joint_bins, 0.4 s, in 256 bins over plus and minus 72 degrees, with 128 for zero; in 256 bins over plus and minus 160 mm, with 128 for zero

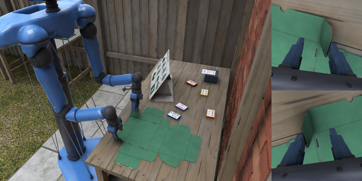R joints -5 1 109 16 -108 10, 433 -125 87, 1 27 -96, 0 96 27, 51. L joints -4 1 109 16 -108 10, 433 133 87, 0 -27 -96, -1 96 -27, 51. Torso joints 706. Base. Camera 954 -925 1057, -36 74 -57, 91 41 -4

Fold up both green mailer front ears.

124 128 125 140 135 134 136 123 128 125 140 135 134 137 128 128 128 128
